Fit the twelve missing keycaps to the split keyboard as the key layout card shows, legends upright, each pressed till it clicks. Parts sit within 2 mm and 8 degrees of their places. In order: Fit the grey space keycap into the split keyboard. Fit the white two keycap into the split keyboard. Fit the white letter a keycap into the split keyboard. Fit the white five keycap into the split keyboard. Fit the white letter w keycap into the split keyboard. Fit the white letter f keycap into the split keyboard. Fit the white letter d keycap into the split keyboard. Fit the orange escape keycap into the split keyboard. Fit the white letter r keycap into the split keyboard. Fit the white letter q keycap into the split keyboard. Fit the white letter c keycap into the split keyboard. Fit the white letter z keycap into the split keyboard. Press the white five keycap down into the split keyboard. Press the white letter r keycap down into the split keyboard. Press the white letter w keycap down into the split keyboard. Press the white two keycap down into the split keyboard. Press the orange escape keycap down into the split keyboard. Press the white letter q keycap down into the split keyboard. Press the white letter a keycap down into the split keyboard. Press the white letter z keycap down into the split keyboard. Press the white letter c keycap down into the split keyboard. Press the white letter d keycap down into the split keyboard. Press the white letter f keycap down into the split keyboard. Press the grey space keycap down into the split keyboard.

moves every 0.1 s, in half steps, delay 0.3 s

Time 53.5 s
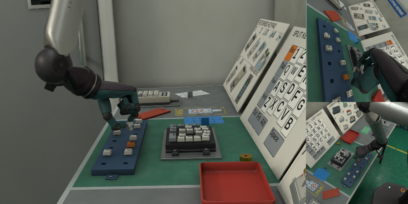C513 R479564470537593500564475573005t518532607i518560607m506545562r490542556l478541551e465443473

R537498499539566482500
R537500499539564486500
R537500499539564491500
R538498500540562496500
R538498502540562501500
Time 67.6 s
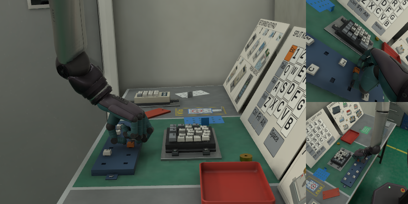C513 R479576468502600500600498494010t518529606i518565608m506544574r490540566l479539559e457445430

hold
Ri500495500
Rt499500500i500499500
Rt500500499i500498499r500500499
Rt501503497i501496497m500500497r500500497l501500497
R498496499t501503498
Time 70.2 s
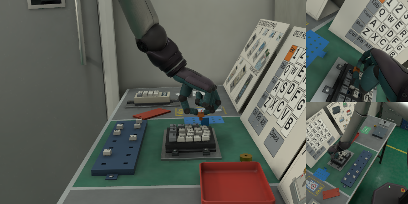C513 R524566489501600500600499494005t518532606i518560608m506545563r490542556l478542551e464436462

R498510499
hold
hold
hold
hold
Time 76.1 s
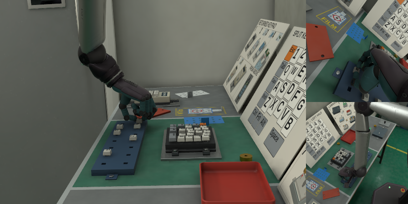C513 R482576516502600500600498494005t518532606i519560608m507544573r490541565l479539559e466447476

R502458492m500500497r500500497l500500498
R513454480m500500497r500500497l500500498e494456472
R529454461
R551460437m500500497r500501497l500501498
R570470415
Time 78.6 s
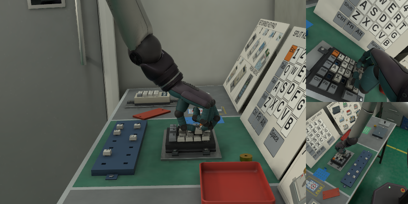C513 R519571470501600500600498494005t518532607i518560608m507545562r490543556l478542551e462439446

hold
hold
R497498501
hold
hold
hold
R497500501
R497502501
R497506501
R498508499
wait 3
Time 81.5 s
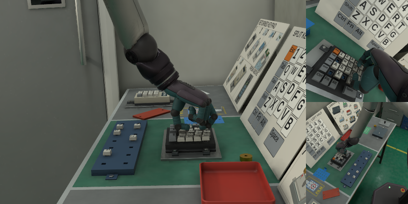C513 R517570470502600500600498494011t518528607i518564608m507544564r490542557l478541552e461438445

R334498458r500500502l500500502e455506409
R340498461r500500502e453514412
R361504468r500500502
R385512474l500500502
R417520481r500499501
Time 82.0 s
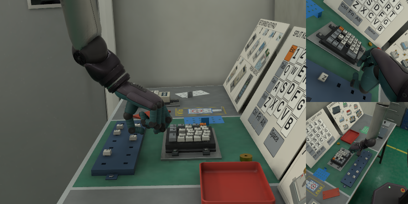C513 R487568461502600499600498494009t518529606i518564608m507544574r490541564l478540557e454436428

R443526488r500499501l501500501
R468528492
R484528496
R494526499
R496520500
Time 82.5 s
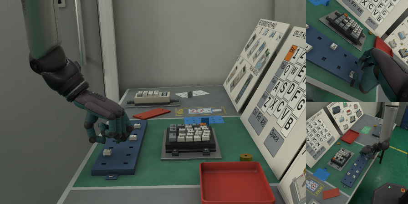C513 R467571457502600500600498494009t518529606i518564608m507544574r490540566l479540559e448441417

R497514501
hold
hold
hold
Rt500502500i501497500
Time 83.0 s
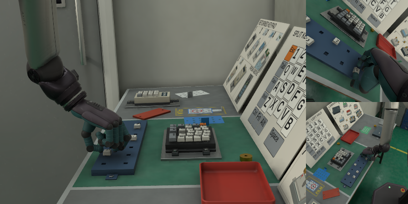C513 R466576456502600500600498494009t518529606i518564608m507544574r490540566l479540559e449447416

Rt500505500i501495500
Ri501495500
Ri500495500
Rt500499499i500498499
Rt500502497i500496497m500500498r500501498l500500498
Rt501504497i501496497m500500497r500500497
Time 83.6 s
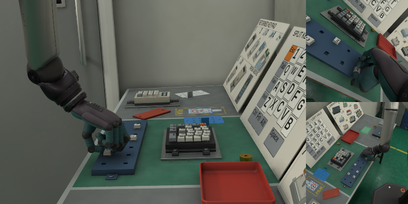C513 R466576457501600500600498494005t518532607i518561608m507544574r490540566l479540559e449447416

R498492499t501506498i501495498m500500497r500500497l500500497
R498484499t500505498m500500497r500500497
R498472499m500500497r500500497l501501498
R499464502m500500497r500500497l501501498e490462493
R511456508e494458503
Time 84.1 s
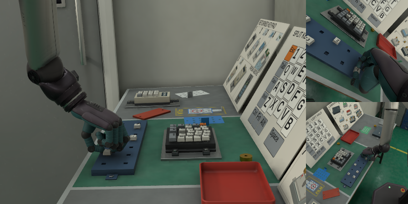C513 R466576456501600500600499494005t518532606i518560608m507544571r490540563l479540557e449447416

R527454517m500500497r500500497l500500498e502450517
R558458531
R584466546m500500497r500501498l500500498
R609476559
R623484567m500501498r499501499l500501498
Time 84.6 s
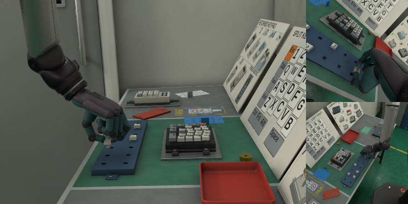C513 R467570457502600500600498494005t518532607i518560608m507544568r490540560l479541554e448440417

R632492571e543488590
R635494573m500501499r500501499
R631496573
R626496570
R608498561r499501499
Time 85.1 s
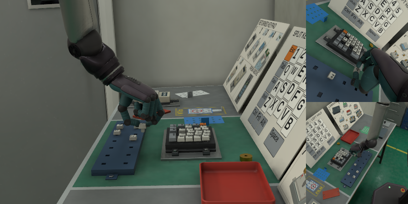C513 R489565468501600500600499494005t518532607i518560608m507545563r490541557l478541551e455433433

R588502548
R561508534
R541514521
R521520511e507526508
R509524505e506532497
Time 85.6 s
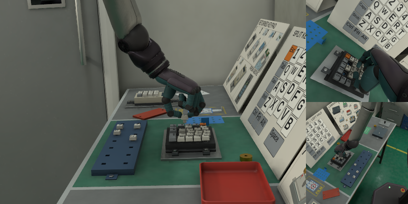C513 R514565482501600500600499494005t518532607i518560608m507545563r490542556l478542551e462433451

R502524501e505526496
R501518498
R498514499
hold
hold
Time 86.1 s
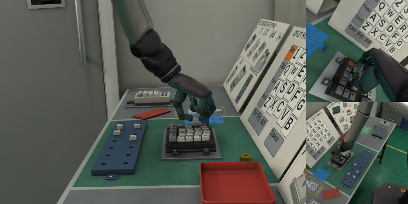C513 R519569485501600500600499494005t518532607i518560608m507545563r489542556l478542551e464439455

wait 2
R498500499
R498502499
R498504499
R498506499
R498506499
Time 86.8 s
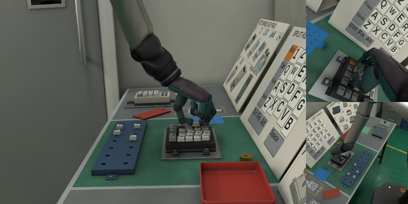C513 R519571485502600500600498494005t518532607i518560608m507545563r489542556l478542551e464440455

hold
hold
hold
Rt499504498
Rt500502499i501498499
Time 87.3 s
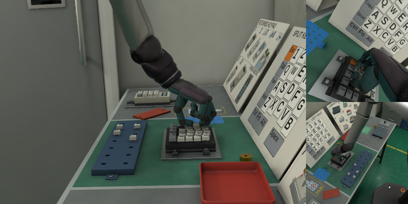C513 R520572485502600500600498494005t518532607i518560608m507545563r489542556l478542551e464441455

Rt500499500i500501500
Rt500497500i499503500
Rt500495502i499504500
Rt500496501
hold
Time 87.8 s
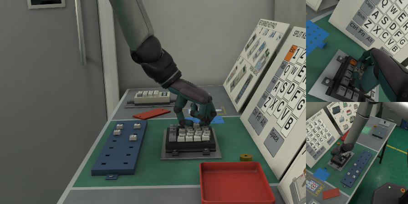C513 R519572485501600500600499494006t518532606i518561608m507545563r489542556l478542551e464441455

R496496500
R496488500t500498500
R483482502
R461478505t500501500i500501500m500499503r500499502l500499502
R426480511m500500506r500499504l500499503
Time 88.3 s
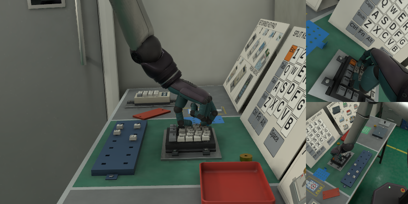C513 R519572485501600500600499494011t518528607i518564608m507545563r489542556l478542551e464441455

R395484515i500500499m500500506r501497505l501497504e491484470
R364490522m499500506r500499506l501499505e493492471
R346496523m499499505e496504478
R342498526m500499504r500501503l500500503e500510487
R346500523m500500502r500500502e504522493
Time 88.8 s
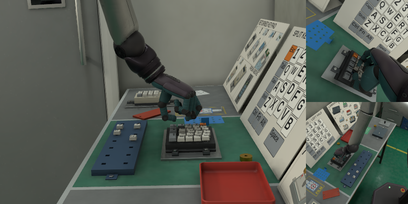C513 R507568487502600500600498494011t518529607i518565608m507545569r490540561l479539555e463437453

R365504520m500500501r500500502l500500502
R390512517
R421520513
R446526508
R469528504
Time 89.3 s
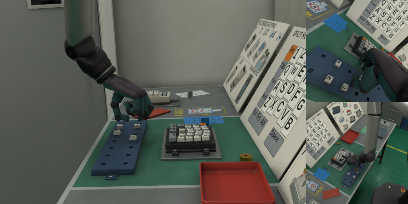C513 R477568491502600500600498494010t518529607i518565608m506544574r490540565l478539559e463440449

R484528501
R493524501
R498520499
hold
hold
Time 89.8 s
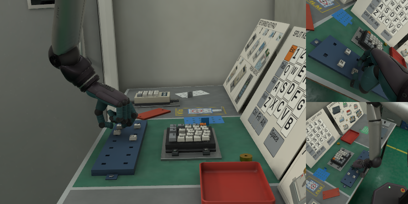C513 R468574493502600500600498494010t518529607i518565608m506543574r490541566l478539559e464448451

R498502499
hold
hold
hold
Rt500505500i501495500
hold
